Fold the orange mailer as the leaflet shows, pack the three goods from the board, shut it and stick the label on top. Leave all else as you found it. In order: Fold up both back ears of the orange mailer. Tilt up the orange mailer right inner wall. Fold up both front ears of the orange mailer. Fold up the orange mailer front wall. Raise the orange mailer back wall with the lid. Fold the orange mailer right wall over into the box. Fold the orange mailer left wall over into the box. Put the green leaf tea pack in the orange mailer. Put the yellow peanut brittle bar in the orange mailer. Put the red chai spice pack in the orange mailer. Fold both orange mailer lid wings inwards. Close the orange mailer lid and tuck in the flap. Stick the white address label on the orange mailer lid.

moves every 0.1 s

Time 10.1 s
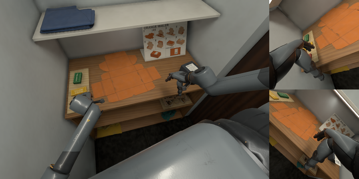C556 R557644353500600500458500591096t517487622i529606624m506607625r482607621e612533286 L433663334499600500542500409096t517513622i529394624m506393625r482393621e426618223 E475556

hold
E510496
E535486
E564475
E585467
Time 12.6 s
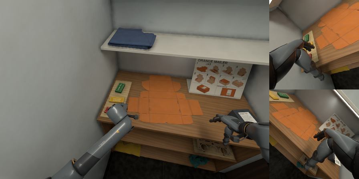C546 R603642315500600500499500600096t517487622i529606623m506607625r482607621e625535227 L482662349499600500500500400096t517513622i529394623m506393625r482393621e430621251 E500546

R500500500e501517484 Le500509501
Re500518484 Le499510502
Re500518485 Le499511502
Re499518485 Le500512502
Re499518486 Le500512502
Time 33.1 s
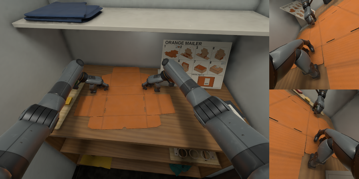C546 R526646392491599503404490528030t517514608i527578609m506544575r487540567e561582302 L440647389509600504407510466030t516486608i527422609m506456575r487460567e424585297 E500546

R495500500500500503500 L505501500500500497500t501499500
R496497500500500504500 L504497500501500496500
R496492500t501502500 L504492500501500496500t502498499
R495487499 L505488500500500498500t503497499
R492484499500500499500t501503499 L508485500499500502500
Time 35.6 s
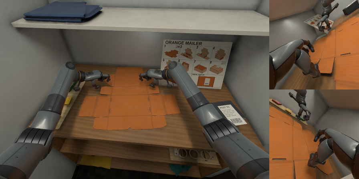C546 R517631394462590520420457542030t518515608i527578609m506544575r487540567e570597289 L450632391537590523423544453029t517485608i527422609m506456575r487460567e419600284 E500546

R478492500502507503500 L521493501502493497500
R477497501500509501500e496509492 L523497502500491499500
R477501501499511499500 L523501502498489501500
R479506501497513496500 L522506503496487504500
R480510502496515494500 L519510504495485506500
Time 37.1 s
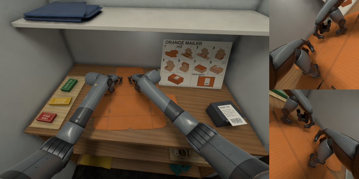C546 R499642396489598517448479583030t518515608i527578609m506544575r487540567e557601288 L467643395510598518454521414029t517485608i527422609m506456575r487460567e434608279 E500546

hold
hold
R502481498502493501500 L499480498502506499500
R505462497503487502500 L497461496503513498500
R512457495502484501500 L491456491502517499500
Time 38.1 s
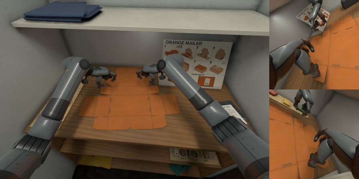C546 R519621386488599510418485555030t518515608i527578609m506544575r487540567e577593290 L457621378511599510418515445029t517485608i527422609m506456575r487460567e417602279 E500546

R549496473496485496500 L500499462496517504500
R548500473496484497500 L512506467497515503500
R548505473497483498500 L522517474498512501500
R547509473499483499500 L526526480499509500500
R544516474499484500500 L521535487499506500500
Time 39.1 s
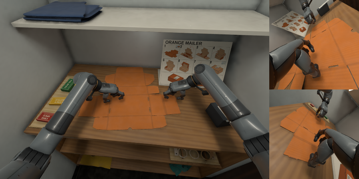C546 R555636364489599502402489514030t518515608i527578609m506544575r487540567e596594276 L468638362510599504406511466029t517485608i527422609m506456575r487460567e417608271 E500546

hold
hold
hold
hold
R491499517500504501500 L486493513500499500500
R481499535500508502500 L471488526500498499500
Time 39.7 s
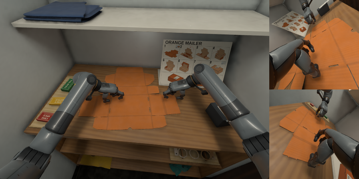C546 R553636367489599502402489517030t518515608i527578609m506544575r487540567e594594278 L466637364510599504407511466029t517485608i527422609m506456575r487460567e416607273 E500546

R475499542500510502500 L464491535500497498500
R475499542501511502500 L465498538501496498500
R478501538502511502500 L469503537502494497500
R481505533502511503500 L473508535502493497500
R485513526502511504500 L478515529502492496500
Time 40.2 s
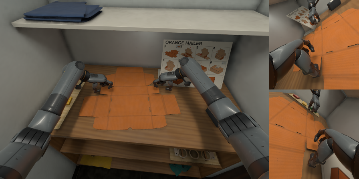C546 R542637388485599505408484535030t518515608i527578609m506544575r487540567e580589292 L449636383514599506411516458029t517485608i527422609m506456575r487460567e417597285 E500546

R489519518502510504500 L485521523503492496500
R493521510502508504500 L492523514503494497500
R496518505502505503500 L498520507502496498500
R498512501 L500512502502497499500
R499504500501501500500
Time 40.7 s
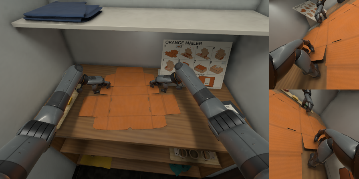C546 R538645393480597510413478545030t518515608i527578609m506544575r487540567e574590294 L445646390519597511416522450029t517485608i527422609m506456575r487460567e420595288 E500546

L500502500500500500500
hold
hold
R497502501 L505502501
R494503501 L509503503
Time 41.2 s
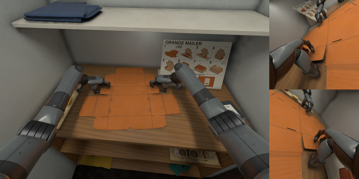C546 R538645394480598510413478545030t517515608i527578609m506544575r487540567e574590294 L445646391519598511416522450029t517485608i527422609m506456575r487460567e421595289 E500546

R493503501 L509503503
R494503500 L507503501t500501500
R494503500 L506503500
R495503500 L504503500
L503503500
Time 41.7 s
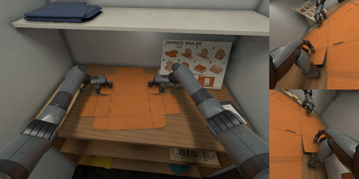C546 R535645394481598510413478545030t517515608i527578609m506544575r487540567e572590294 L449646392519598511416522450030t517486608i527422609m506456575r487460567e422595289 E500546

R498503500t500499500
hold
hold
R498502500 L501502500
R497502500 L502502500
R498500500t501500500 L502500500
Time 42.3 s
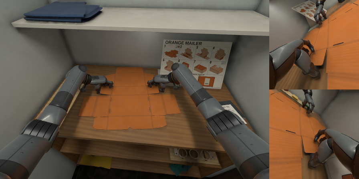C546 R534645394480598510413478545030t517514608i527578609m506544575r487540567e572590294 L449646391519598511416522450030t517486608i527422609m506456575r487460567e422595289 E500546

R498498500 L502498500
hold
hold
hold
hold
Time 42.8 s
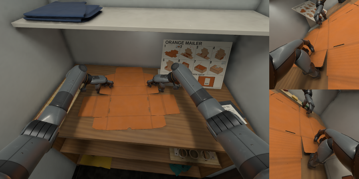C546 R534645394480597510413478545030t517514608i527578609m506544575r487540567e573591293 L450645391519597511416522450030t517486608i527422609m506456575r487460567e422596289 E500546

R499500500 L501495500501500499500
R498500500 L502490500501500498500
R497497499 L502487500502500497500
R496493499 L503486499502500496500t500499500
R496490499501500502500 L503488499502500496500
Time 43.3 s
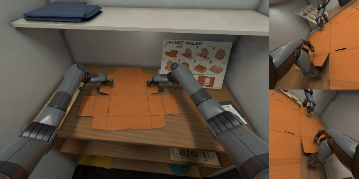C546 R532643393480597510413478545030t517514608i527578609m506544575r487540567e573591293 L451641391523596514417527451030t517486608i527422609m506456575r487460567e421597287 E500546

R496488500502500503500 L503489500502500496500
R494489500502499504500t500501500 L504490500502500496500
R491489500503499505500 L505491500503500496500
R489486499504499508500 L506493499503501495500
R489484498505500510500 L506494499503502495500
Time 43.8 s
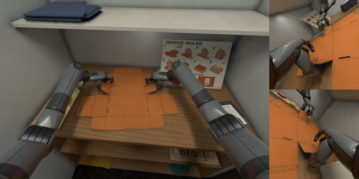C546 R528637393471595515415468542030t517515608i527578609m506544575r487540567e574593291 L454636391531593518419536453029t517485608i527422609m506456575r487460567e421598286 E500546

R493489498503500507500 L504497499502501497500
R497496499501500503500
L500500500500500499500
hold
hold
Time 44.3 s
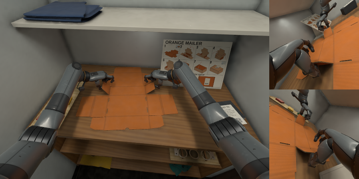C546 R526634393465592517418461541030t517515608i527578609m506544575r487540567e575594290 L455635391534592519420539455029t517485608i527422609m506456575r487460567e421599285 E500546

R491498500501500501500 L499499500
R483497499501500502500 L498497499501500498500t501500499
R484494499502502504500 L500493499502498496500
R488490499503504505500 L506490500503496495500
R487490499503506504500 L514490501503495496500
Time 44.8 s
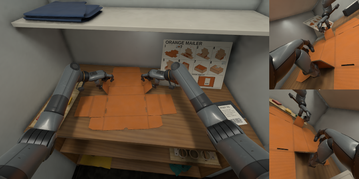C546 R520631393461590521421456542030t517515608i527578609m506544575r487540567e574597288 L456632391538590523423544453029t518485608i527422609m506456575r487460567e421600283 E500546

R482493500501507503500e500507493 L520492500502493498500
R478497501500509500500t500500499 L522496501500491500500t500501500
R478501501499511498500 L522501502499489501500
R478506501497513496500 L521506503497486503500
R480510502495515494500t500499500 L520510503495485505500
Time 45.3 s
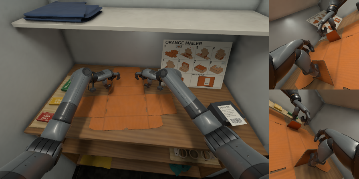C546 R509631394466590526429457556029t517515608i527578609m506544575r487540567e571601285 L466631393533590529433543440030t518486608i527422609m506456575r487460567e426607279 E500546

R486510502496513494500 L514510503495487506500
R491510502496510495500 L509510503495490505500
R494510502496509496500t500499500 L506509502495491504500
R494510502496509496500 L505509502495492504500
R495512502495510495500 L505512502494491505500t499500499
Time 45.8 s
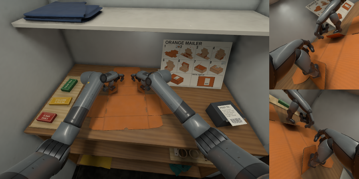C546 R505636395479595524439468573030t517515608i527578609m506544575r487540567e564603285 L471637394520595525443532424030t518486608i527422609m506456575r487460567e431609278 E500546

R495514502494511494500 L505515503494489505500
R496516501494510495500e491497504 L503516503494490504500e507499503
R499514501496507496500e497496505 L501514502495492503500t500501500e501498503
R501508501498504498500t501499500
L500503500500499501500
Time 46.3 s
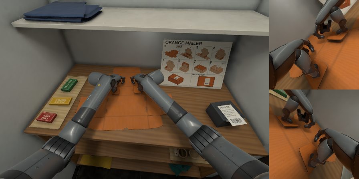C546 R504642395489598518449479583030t517514608i527578609m506544575r487540567e560602286 L472643395510598518453521414029t517485608i527422609m506456575r487460567e435608280 E500546

hold
R500500500
hold
L500500500
hold
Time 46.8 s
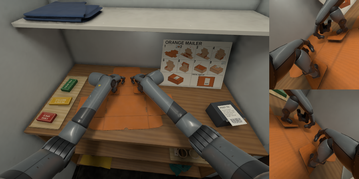C546 R504642396489598518449479583031t518514608i527578609m506544575r487540567e559602286 L472643395510598518453521414030t517486608i527422609m506456575r487460567e435608280 E500546

R500501501t500500499
hold
Lt501500500
Rt499500500
hold
R500489499501497501500 L500489499501503499500
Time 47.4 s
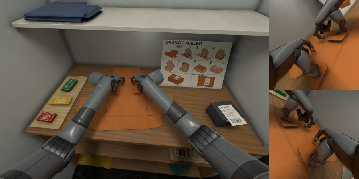C546 R504643396489598518449479583030t517515608i527578609m506544575r487540567e559602286 L472643395510598518453521414030t518485608i527422609m506456575r487460567e435608280 E500546

R501470498503491502500 L499470498503509498500
R506460496502486502500 L496459494503515499500
R514460494500483500500 L491460489501519500500
R523468490498482498500 L485468481498520502500
R533477485497482497500 L480474473496521504500t499500500
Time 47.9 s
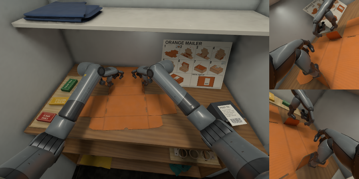C546 R509626393485597516430478568030t517515608i527578609m506544575r487540567e570597289 L468626390515597517432523430030t518486608i527422609m506456575r487460567e425604282 E500546

R541483480496484496500 L480481464495521505500
R546488476495485495500 L483488459495520506500
R548493474495485495500 L493495460495518505500
R548499473496484496500 L506503464496516503500
R549504472497484497500 L518512471497513502500
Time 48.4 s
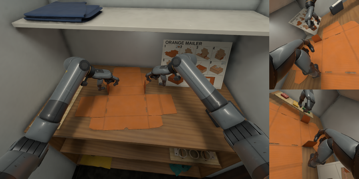C546 R533620380490599507412488546030t517515608i527578609m506544575r487540567e587593285 L463621370510599506411512455030t517485608i527422609m506456575r487460567e415603277 E500546

R548507472498483498500 L525521477498510501500
R545512473498483500500 L524530484499508500500
R541518475499484501500 L518540490500505499500
R534526479499487500500 L510535495
R525533484499491500500 L504518497500501500500
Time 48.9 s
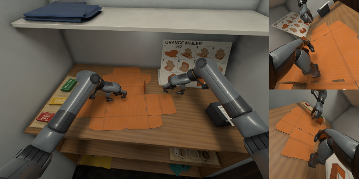C546 R554629366490599503403490520030t517515608i527578609m506544575r487540567e597593277 L473637362510599503406511466030t517485608i527422609m506456575r487460567e418608272 E500546

R515529490499494500500
R507516495
hold
L499500500
hold
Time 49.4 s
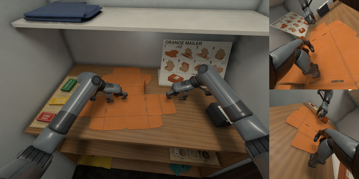C546 R559636363490599501402490515030t517515608i527578609m506544575r487540567e597594275 L473638362510599504406510467030t517485608i527422609m506456575r487460567e418608272 E500546

hold
hold
R500499500
hold
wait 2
R498511500501500503500 L499507499
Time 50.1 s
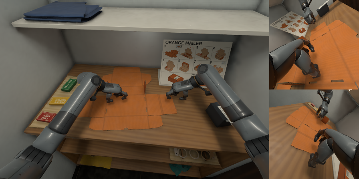C546 R559636363490599501402490515030t517515608i527578609m506544575r487540567e597594275 L473638362510599504406510467030t517485608i527422609m506456575r487460567e418608272 E500546

R495522499501499506500 L498515499500499500500
R495526499501499505500 L497519498
R496521500501500503500 L497518498
R494512500 L498517499
R492504500 L500514499
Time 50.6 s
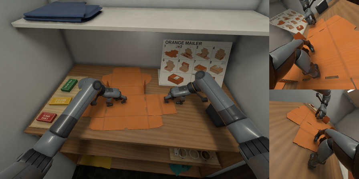C546 R556646364483599503402483514030t517515608i527578609m506544575r487540567e594598275 L472647361510599504406510466030t517485608i527422609m506456575r487460567e418610270 E500546

R490503499 L500510499
R491503501t501500500
R492503502 Lt501501500
R492503501
hold
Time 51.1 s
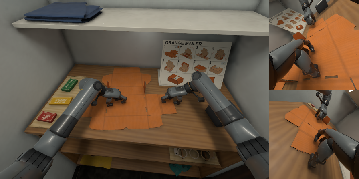C546 R552646364484599503402483514031t517514608i527578609m506544575r487540567e593598275 L471647362508600504406509466029t517485608i527422609m506456575r487460567e418610271 E500546

hold
Lt501501501
R495504501
R495503501t501502500 Lt502502501
R496501501
R496498501
R496495501
R496492501t501503498
